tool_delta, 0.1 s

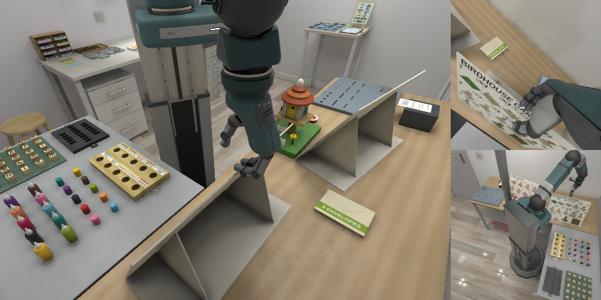R 11 260 321, -44 80 40, 59 59 -55, 31, tips 15 24 124, 24 70 125, 6 70 125. Base. Camera 1357, -1 62 79, 100 2 0

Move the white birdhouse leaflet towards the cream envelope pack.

R518461506492497503499t500500500i500501501m500500500 B500500500
